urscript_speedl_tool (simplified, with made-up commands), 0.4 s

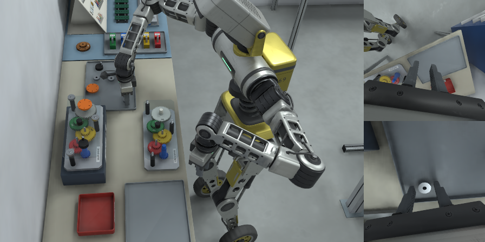R -171 1387 1312, 0 100 0, -22 0 98, 42. L 120 1139 786, 0 100 0, -54 -1 -84, 26. Base. Camera 2261, 4 76 65, 100 -5 0

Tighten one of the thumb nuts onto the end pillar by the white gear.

right: speedl(in_tool([0.000, 0.000, 0.007, 0.00, 0.00, 0.00]), a=5)
right: rq_move(157)
left: speedl(in_tool([0.000, 0.000, 0.000, 0.00, 0.00, 0.00]), a=5)
left: rq_move(195)
set_base([0.000, 0.000, 0.000])
